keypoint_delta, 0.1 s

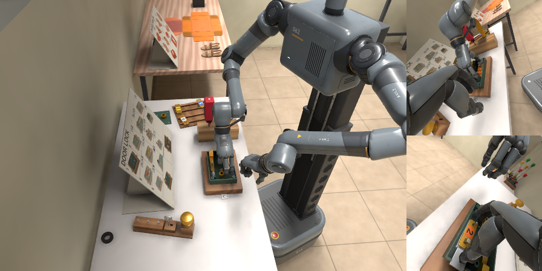R 93 944 840, 0 100 10, 8 10 -99, 88, tips 17 -7 123, 28 96 125, 6 100 124, -13 40 65. L 177 862 694, -1 100 -1, 62 0 -78, 34, tips 17 -22 124, 26 -72 124, 6 -72 125, -13 -40 66. Base. Camera 1005, 0 69 73, 100 1 0

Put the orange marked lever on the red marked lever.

R499496501501501496500500505t500505500i500500500m500498500r500500501 L500500500497500504503500497t500500500i500501500r500500500 B500500500
